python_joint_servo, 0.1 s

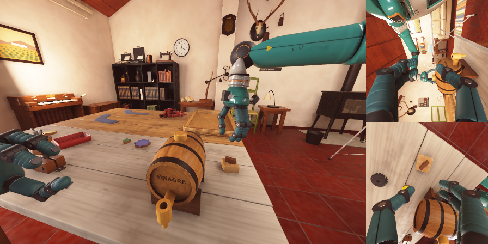R joints 73 72 -51 97 -89 87 42, 496 -289 142, -5 13 -99, -100 3 6, 49, tips 0 -34 145, 12 32 147, -12 33 146. L joints 93 60 -117 84 -158 -81 -152, 391 105 179, -41 -91 7, 13 -13 -98, 36, tips 0 27 146, 12 -26 146, -12 -26 147. Torso joints 435. Base. Camera 192 -30 297, 91 -30 -30, -32 -95 0
right.servo_j([1.269, 1.255, -0.894, 1.694, -1.546, 1.523, 0.738])
right.gripper.move(0.049)
right.move_thumb(0.000, -0.034, 0.145)
right.move_index(0.012, 0.032, 0.147)
right.move_middle(-0.012, 0.033, 0.146)
left.servo_j([1.621, 1.042, -2.045, 1.469, -2.755, -1.419, -2.654])
left.gripper.move(0.036)
left.move_thumb(0.000, 0.027, 0.146)
left.move_index(0.012, -0.026, 0.146)
left.move_middle(-0.012, -0.026, 0.147)
torso.move(0.435)
base.move(0.000, 0.000, 0.000)

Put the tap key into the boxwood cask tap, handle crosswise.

right.servo_j([1.225, 1.253, -0.902, 1.643, -1.559, 1.484, 0.513])
